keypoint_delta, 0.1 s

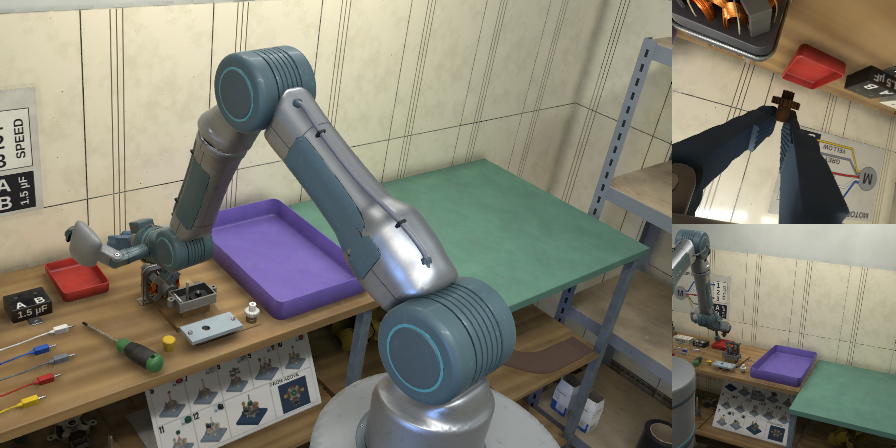R -327 795 1269, -62 44 65, -72 0 -69, 10. Camera 930, 6 48 87, 99 -12 0

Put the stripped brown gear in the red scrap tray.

R449516527491505487506505500
